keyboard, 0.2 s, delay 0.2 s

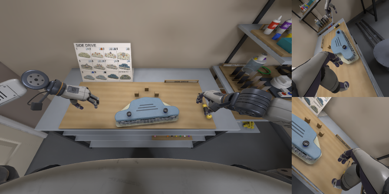R 291 473 276, 0 100 -1, -19 1 98, 55, tips 15 12 124, 24 82 126, 6 82 125, -10 40 66, -22 39 60. L -294 473 280, 0 100 0, -98 0 -20, 55, tips 15 -12 125, 24 -82 126, 6 -82 125, -10 -40 66, -21 -39 60. Base. Head 0 54. Camera 674, 0 81 58, 100 0 0

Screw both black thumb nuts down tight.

L> x1
